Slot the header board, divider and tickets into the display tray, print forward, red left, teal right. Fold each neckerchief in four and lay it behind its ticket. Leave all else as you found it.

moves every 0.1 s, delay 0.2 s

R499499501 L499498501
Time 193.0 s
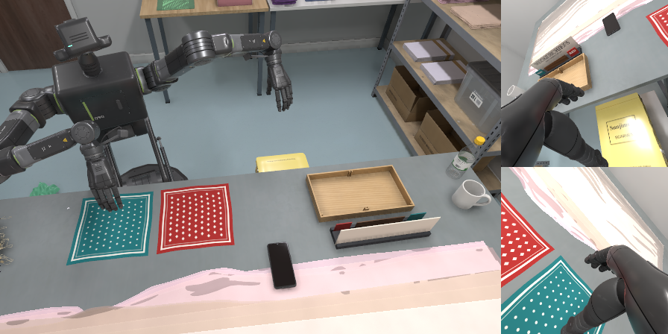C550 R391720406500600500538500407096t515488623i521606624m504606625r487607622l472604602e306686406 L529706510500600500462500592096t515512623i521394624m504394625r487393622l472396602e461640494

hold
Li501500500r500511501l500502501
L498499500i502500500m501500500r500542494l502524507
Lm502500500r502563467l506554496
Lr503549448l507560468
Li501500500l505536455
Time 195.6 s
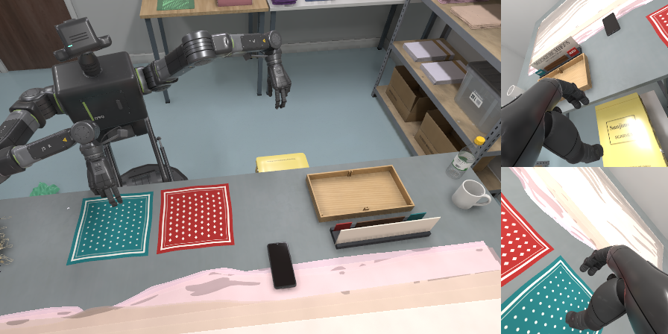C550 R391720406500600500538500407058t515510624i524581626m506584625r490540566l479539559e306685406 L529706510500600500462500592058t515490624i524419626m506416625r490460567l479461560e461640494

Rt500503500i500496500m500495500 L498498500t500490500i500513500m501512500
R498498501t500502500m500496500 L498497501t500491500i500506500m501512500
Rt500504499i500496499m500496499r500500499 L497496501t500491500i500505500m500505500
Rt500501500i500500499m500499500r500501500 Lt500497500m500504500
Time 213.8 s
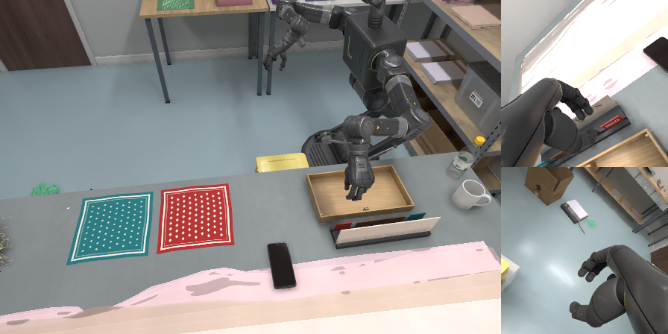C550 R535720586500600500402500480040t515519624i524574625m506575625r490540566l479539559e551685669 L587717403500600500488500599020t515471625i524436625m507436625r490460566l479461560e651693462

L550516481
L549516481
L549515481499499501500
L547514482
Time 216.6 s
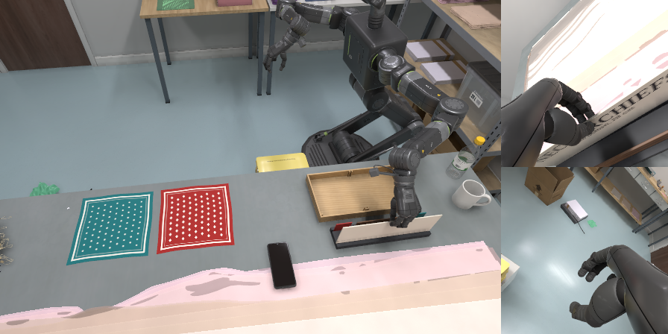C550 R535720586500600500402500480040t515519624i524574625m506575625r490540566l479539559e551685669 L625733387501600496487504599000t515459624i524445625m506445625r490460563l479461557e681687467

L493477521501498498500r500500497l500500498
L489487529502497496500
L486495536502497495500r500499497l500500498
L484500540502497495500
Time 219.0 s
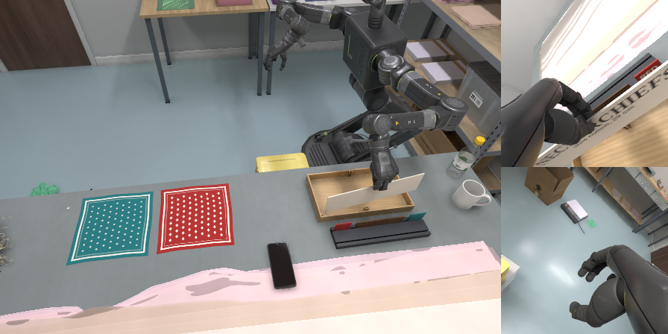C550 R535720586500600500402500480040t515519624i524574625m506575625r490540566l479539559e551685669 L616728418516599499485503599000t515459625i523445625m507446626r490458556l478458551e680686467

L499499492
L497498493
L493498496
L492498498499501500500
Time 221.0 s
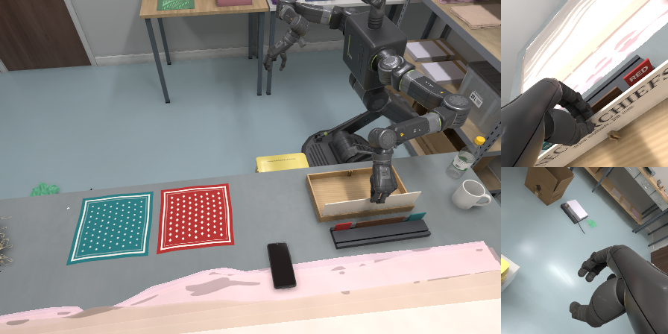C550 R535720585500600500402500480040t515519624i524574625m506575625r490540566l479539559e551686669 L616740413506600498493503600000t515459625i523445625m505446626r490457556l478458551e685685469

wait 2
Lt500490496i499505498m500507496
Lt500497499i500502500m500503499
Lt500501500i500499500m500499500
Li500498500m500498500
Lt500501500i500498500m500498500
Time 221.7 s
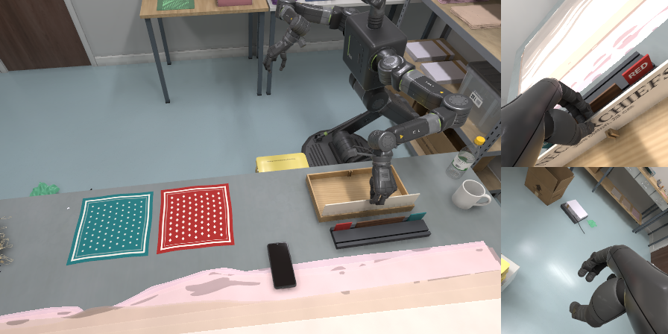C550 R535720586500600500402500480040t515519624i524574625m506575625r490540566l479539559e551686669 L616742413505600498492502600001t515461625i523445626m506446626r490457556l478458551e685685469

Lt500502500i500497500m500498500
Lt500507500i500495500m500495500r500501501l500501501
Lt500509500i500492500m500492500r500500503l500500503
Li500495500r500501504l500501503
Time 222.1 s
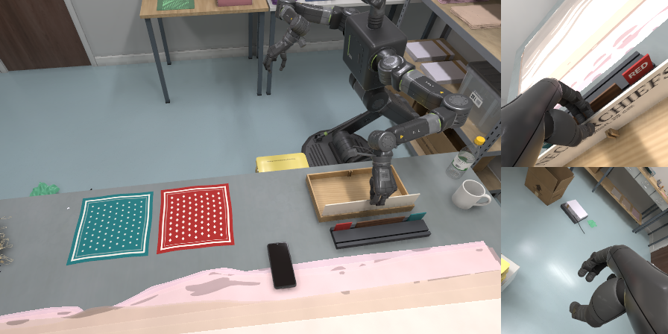C550 R535720585500600500402500480040t515519624i524574625m506575625r490540566l479539559e551686669 L616742413505600498492502600008t515464625i523440625m506442626r490457556l478459551e685685469

Ll501503504
Lr500503504l501502504
Lm501500499r500502504l500500503
L500496500r500502503l500499503
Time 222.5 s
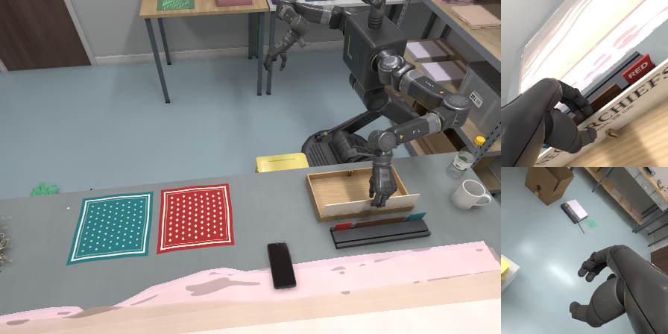C550 R535720585500600500402500480040t515519624i524574625m506575625r490540566l479539559e551686669 L616742413505600498492502600020t515471625i523435625m506435626r490459561l479461556e685685469

L501482499r500500502l500500502
L503468496500499501500r500500502
L510468485500498502500
L517481474501497503500r500499501
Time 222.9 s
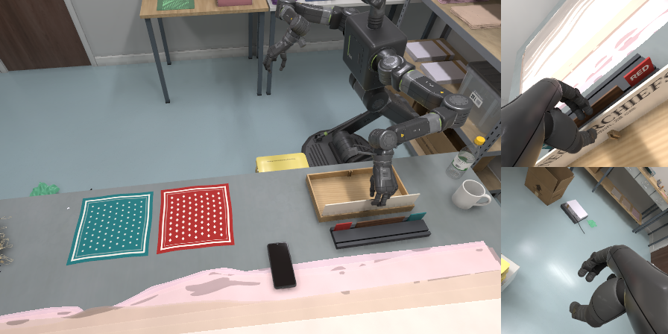C550 R535720585500600500402500480040t515519624i524574625m506575625r490540566l479539559e551686669 L616736412505600498492502600020t515471625i523435625m507436625r490460565l478461559e686684469

L520498469501496503500
L517511473501496503500
L510525484
L504531494
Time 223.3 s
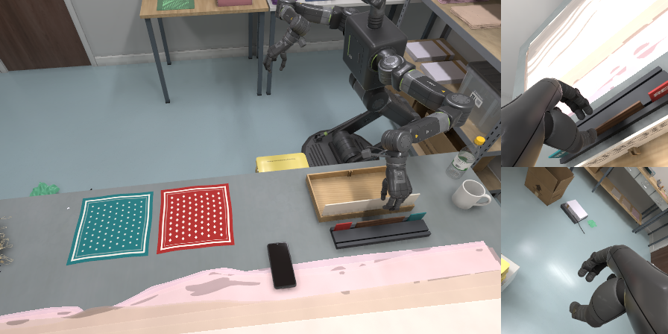C550 R535720585500600500402500480040t515519624i524574625m506575625r490540566l479539559e551686669 L623734401501600500487500599020t515471625i523435625m507436625r490460566l478461559e686684469

L501522501
L501508502
L501499501
hold
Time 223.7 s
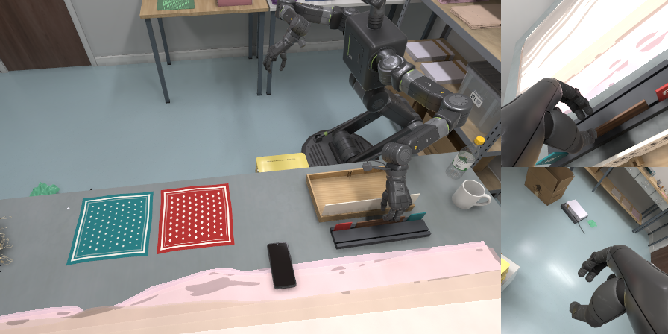C550 R535720585500600500402500480040t515519624i524574625m506575625r490540566l479539559e551686669 L624743399500600500487500599020t515471625i523435625m507436625r490460566l478461559e686684469

L500498501
hold
hold
L500498501
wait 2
L500511501
L500522501
L501526501
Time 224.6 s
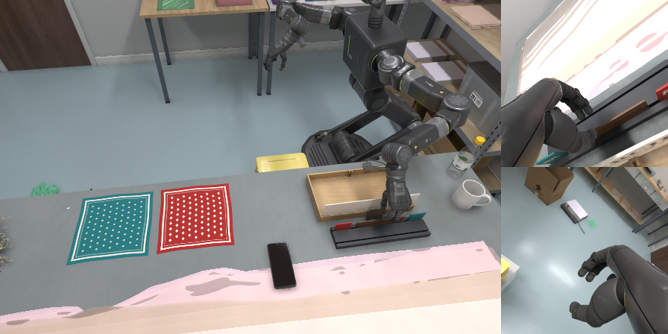C550 R535720586500600500402500480040t515519624i524574625m506575625r490540566l479539559e551686669 L624743399500600500486500599020t515471625i523435625m507436625r490460566l478461559e686684469

L501522501t500496499i500503500m500502500
L500518502t500493499i500505500m500504500
L500514502t500494500i500505500
L500508501t500496500i500505500m500504500
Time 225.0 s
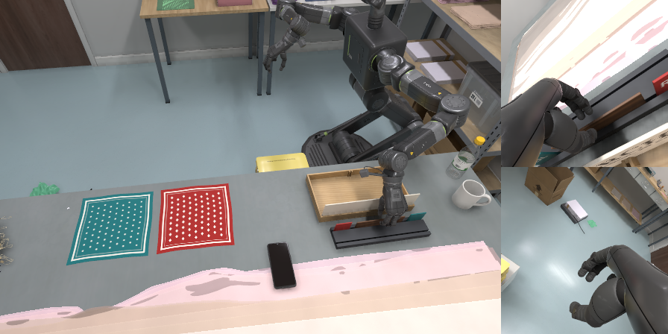C550 R535720585500600500402500480040t515519624i524574625m506575625r490540566l479539559e551686669 L624753399500600500486500599017t515469624i523437625m507437625r490460566l478461559e684685468

Lt500497500i500505500m500504500
Lt500496500i500505500m500504500
Lt500496500i500506500m500504500
Lt500496500i500505500m500504500
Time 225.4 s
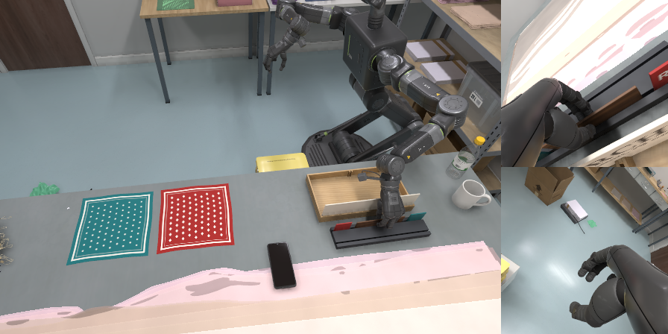C550 R535720585500600500402500480040t515519624i524574625m506575625r490540566l479539559e551686669 L624757399500600500486500599007t515464624i523443626m507441625r490460566l478461559e683685468

Lt500501499i500501499m500505500
L501497501t500498499i500501499m500503500
L501491501t501491498i499505499m499501499e503502501
L501482501t501485496i499507498m499502498r500500497l501500498e504502501
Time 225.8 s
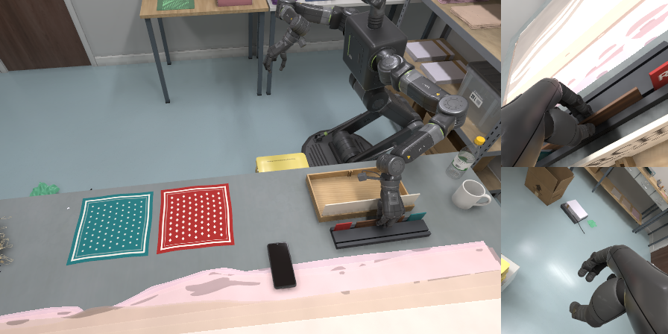C550 R535720586500600500402500480040t515519624i524574625m506575625r490540566l479539559e551686669 L624756399500600500486500599002t515463625i524446626m507447625r490460566l478461559e683685468

L500467502t502482494i498510496m499505496
L500454502t501484494m500506497r500500497l501499497
L500445502i497509497r500500497
L501444502500501501500i497508497m500507497l500500498
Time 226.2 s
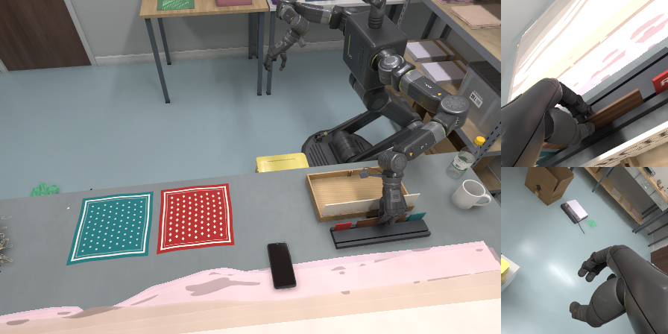C550 R535720585500600500402500480040t515519624i524574625m506575625r490540566l479539559e551685669 L624748399500600500486500599000t515460625i525448626m506445625r490460563l479461557e685685469

L500449506500505501500r500500497l500500498
L498459511499510501500
L496471518498516502500t503485495m499508496r500500497l500499498
L496482523497520503500e524499513
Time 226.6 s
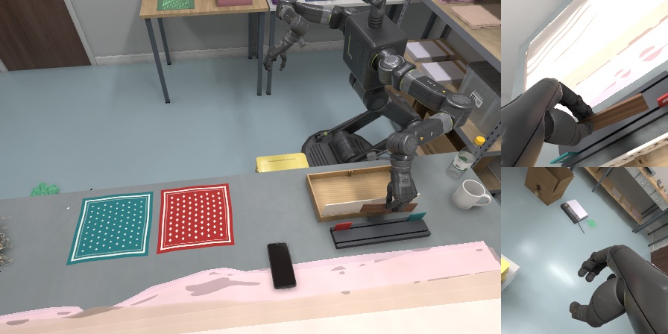C550 R535720586500600500402500480040t515519624i524574625m506575625r490540566l479539559e551685669 L623727400499600500491500600000t514460624i524447626m507445625r491460560l479460554e688684470

L495491528496525504500r499499498l500499498
L494497530496528505500
L494499531496529505500
L494500532497530504500r500499499l500499499
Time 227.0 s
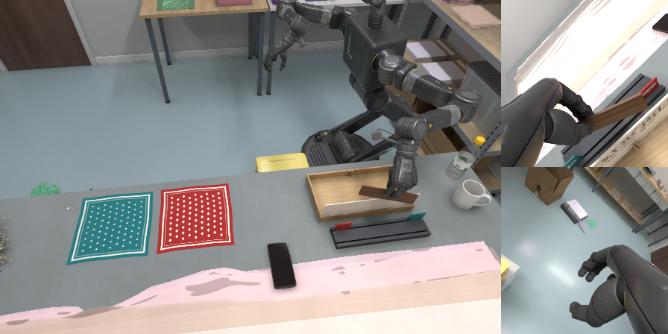C550 R535720586500600500402500480040t515519624i524574625m506575625r490540566l479539559e551686669 L622721408495600496516504599000t515460625i524447626m507445625r490459558l479459552e696683474

L493499532497530504500
L493499531496529505500
L493500531496529505500r500498499e518514514
L494500532496530505500e514518511
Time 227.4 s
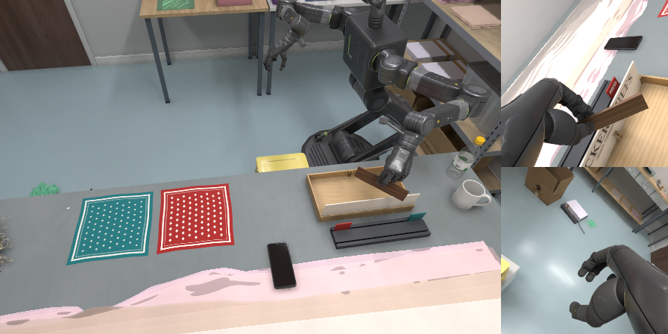C550 R535720586500600500402500480040t515519624i524574625m506575625r490540566l479539559e551685669 L618721422487599495558512581000t515460625i524447626m507445625r490458556l478458551e708684483

L493500531497530504500e510519508
L493501529497528504500e506520505
L494506525497525504500
L495511520497522504500
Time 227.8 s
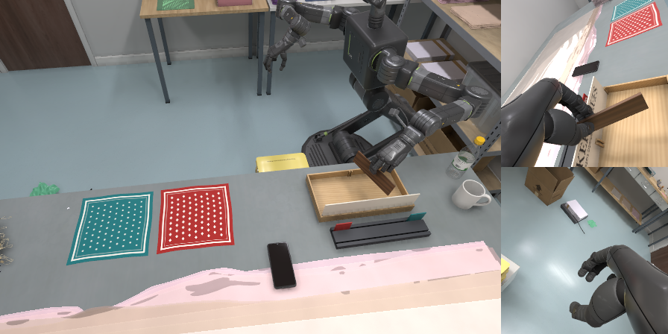C550 R536720586500600500402500480040t515519624i524574625m506575625r490540566l479539559e551685669 L616721433480598496582519555000t515460625i524447626m507445625r490457556l478458551e712689487

L497520512498517502500
L498527505499512501500
L500534498
L501537494
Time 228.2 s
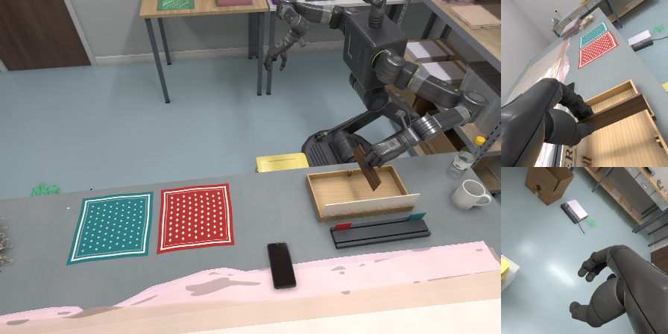C550 R536720586500600500402500480040t515519624i524574625m506575625r490540566l479539559e551685669 L614727441474597499594525525000t515460625i524447626m507445625r490457556l478458551e713698487

L501533493500500500500
L501524495
L501512497
hold
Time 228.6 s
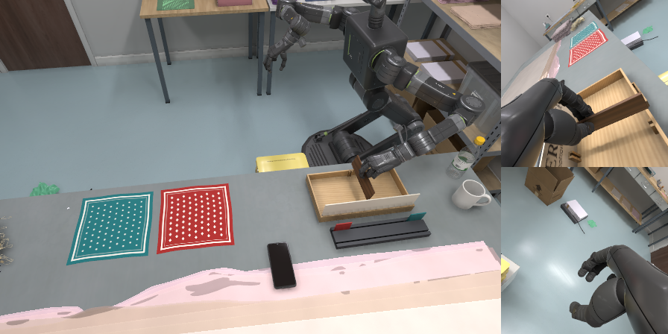C550 R535720585500600500402500480040t515519624i524574625m506575625r490540566l479539559e551685669 L614740439474596500594526522000t515460625i524447626m507445625r490457556l478458551e712701487

L500499501
hold
hold
L499501501501499499500
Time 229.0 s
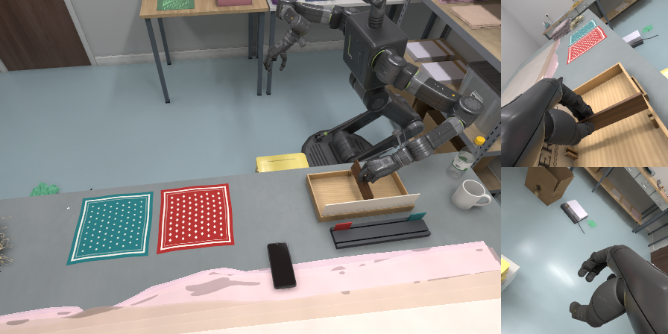C550 R535720586500600500402500480040t515519624i524574625m506575625r490540566l479539559e551685669 L614744438474596500594526522000t515460625i524447626m507445625r490457556l478458551e712702487

L498503500503497498500
L498504500504496498500
L499505500503497498500
L499505501502498498500
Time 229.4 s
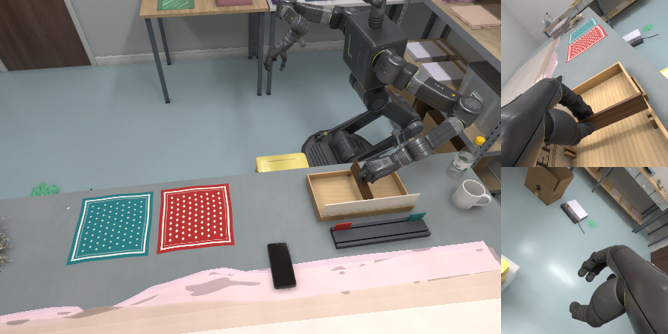C550 R535720586500600500402500480040t515519624i524574625m506575625r490540566l479539559e551685669 L614745438475597502594523525000t515460625i524447626m507445625r490457556l478458551e711700486

L500504501501499499500
L501502501
L502500501500499500500
L503499501500498500500
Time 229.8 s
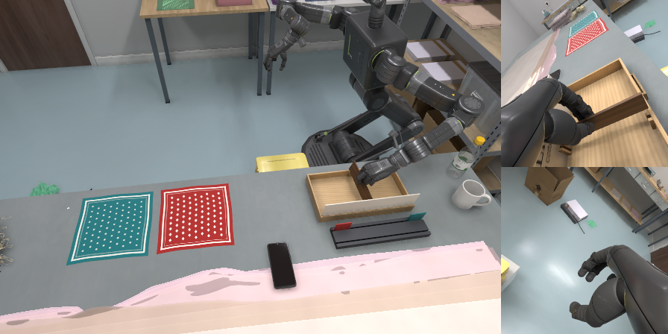C550 R535720586500600500402500480040t515519624i524574625m506575625r490540566l479539559e551685669 L613747438477597504594521528000t515460625i524447626m507445625r490457556l478458551e711700485

hold
L501500499499500498500
L499501497498501496500
L499502498497501496500
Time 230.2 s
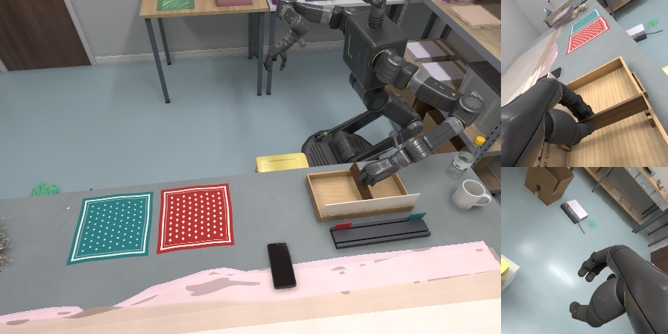C550 R535720586500600500402500480040t515519624i524574625m506575625r490540566l479539559e551685669 L614748438477597504593521529000t515460625i524447626m507445625r490457556l478458551e711699486

L499502501496501498500
L501501502497502499500
L502501502498503498500
L502500501500503497500
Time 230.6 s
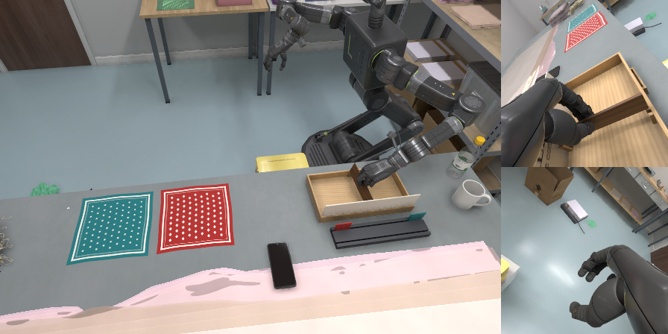C550 R535720586500600500402500480040t515519624i524574625m506575625r490540566l479539559e551685669 L614749437481598500595518527000t515460625i524447626m507445625r490457556l478458551e710698485

L501500501500503496500
L497501501501501493500
L494502500501500489500e486491487
L491503500501499487500
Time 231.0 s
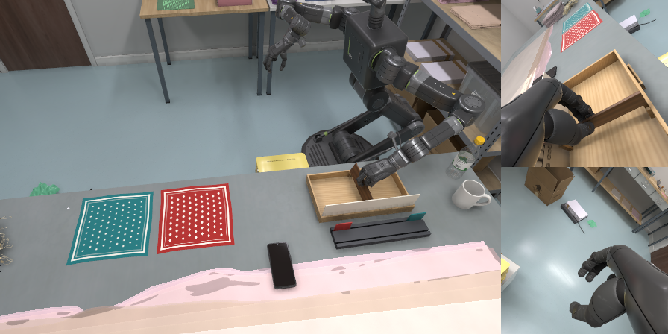C550 R535720586500600500402500480040t515519624i524574625m506575625r490540566l479539559e551685669 L615749437484599500596515523000t515460625i524447626m507445625r490457556l478458551e710697484

L491505500501499487500
L494510501501500491500
L497512501
L500514502
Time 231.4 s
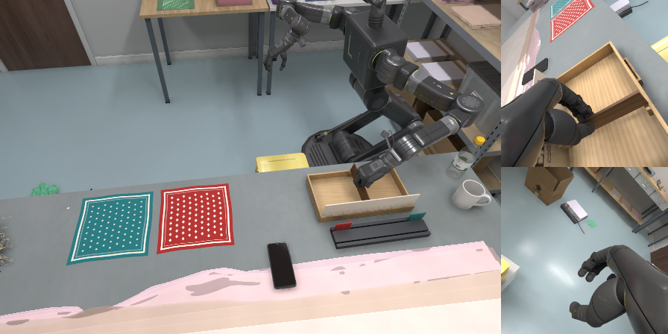C550 R535720586500600500402500480040t515519624i524574625m506575625r490540566l479539559e551685669 L613750437500600502597499524000t515461625i524447626m507446625r490457556l478458551e703693479

L501515502t504484494i499507498
L501513501
hold
L500504501
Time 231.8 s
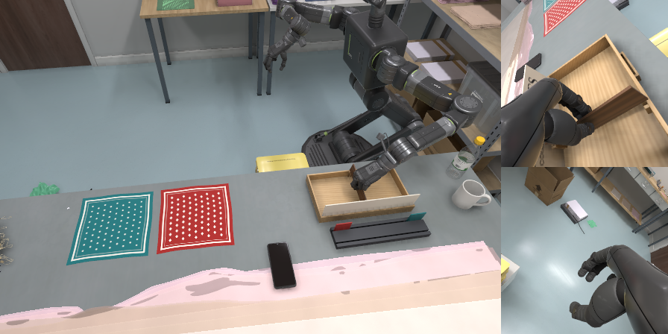C550 R536719586500600500402500480040t515519624i524574625m506575625r490540566l479539559e551685669 L612755437503600502597497524000t515461625i524448626m507446624r490457556l478458551e701693477

hold
hold
L500497501
L501490501
L500480501
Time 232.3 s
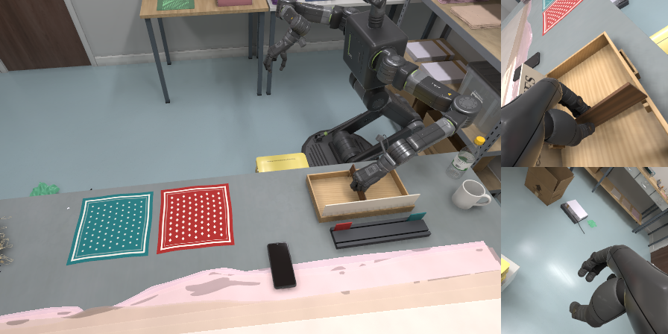C550 R536720586500600500402500480040t515519624i524574625m506575625r490540566l479539559e551685669 L612756437503600502597496524000t515461625i525448626m507446624r490457556l478458551e701693477

L500473502
L501475503498499502500
L502483502496499505500
L502491502494499508500e514507511
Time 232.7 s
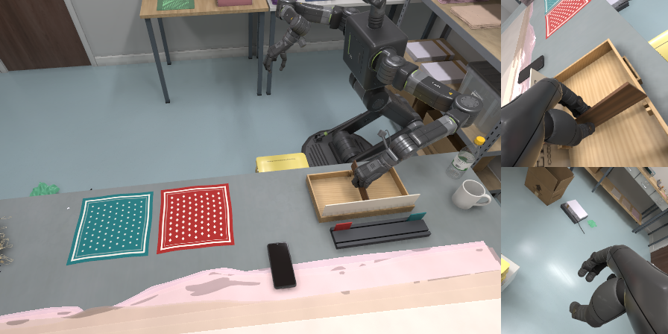C550 R535720585500600500402500480040t515519624i524574625m506575625r490540566l479539559e551685669 L612749437503600502597497524000t516461625i525448626m507446625r490457556l478458551e702692478

L503496502493499509500
L503499503493499510500
L503499503493499510500
L503499503493499510500
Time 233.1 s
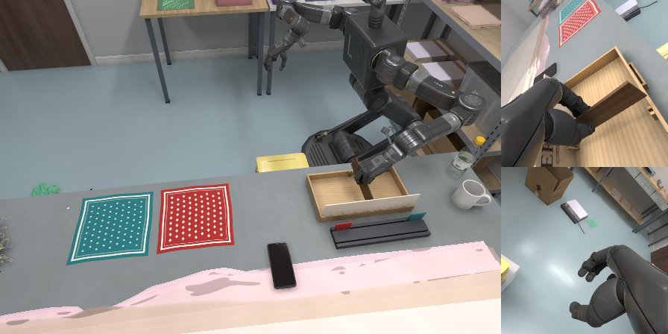C550 R535720585500600500402500480040t515519624i524574625m506575625r490540566l479539559e551685669 L613746437491599492596511525000t516461625i525448626m507446625r490457556l478458551e709694483

L503499503493499510500
L503500502494499508500
L502499502495499506500i497508497m499506497
hold
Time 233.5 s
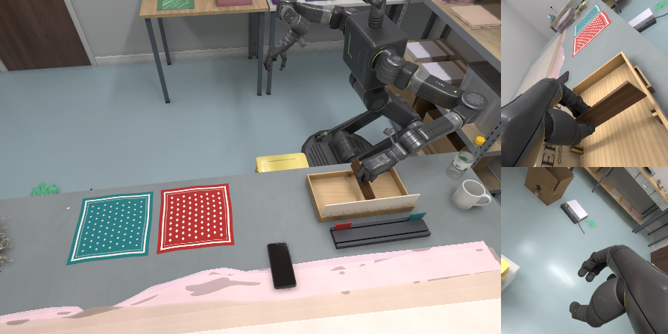C550 R535720586500600500402500480040t515519624i524574625m506575625r490540566l479539559e551685669 L614746438478596483593526525000t516461625i525448626m507446625r490457556l478458551e714697489

L500499501
hold
hold
hold
L499502501500501500500
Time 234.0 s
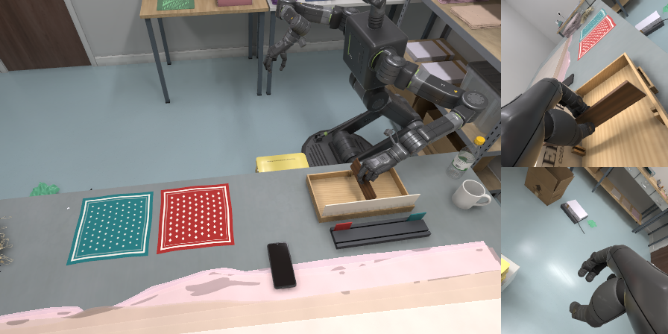C550 R535720586500600500402500480040t515519624i524574625m506575625r490540566l479539559e551685669 L614746438476595481592529525000t515461625i524448626m507446625r490457556l478458551e715698490

L499506500500502500500
L499509500501503500500
L500508500501503500500
L500506500
L500505500
